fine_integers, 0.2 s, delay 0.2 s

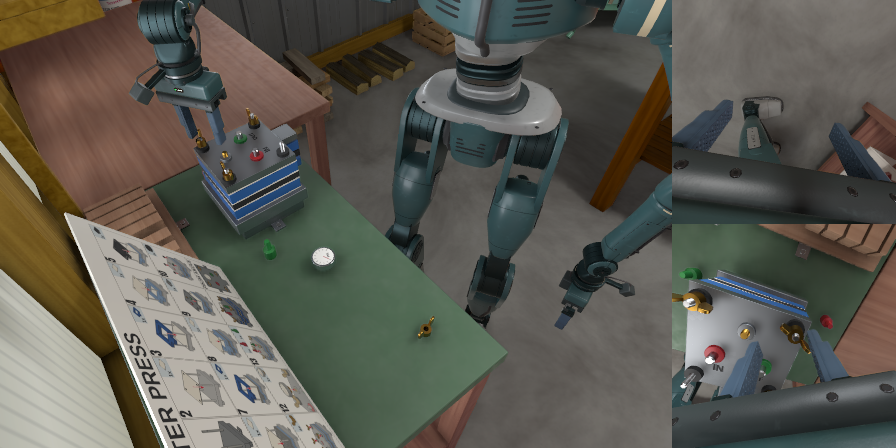R 392 -419 1037, 0 0 -100, 9 -100 0, 52. L 97 327 495, -1 -1 -100, 99 -17 -1, 110. Camera 853 134 1533, -55 -35 -75, -46 88 -7
39172,-41900,103729,-31362,-1466,-76,5199,9690,32750,49516,24025,20231,-155,11000

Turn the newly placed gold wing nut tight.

37046,-39305,103725,-31018,-4868,-13,5189,9655,32747,49519,24023,20225,-150,11000
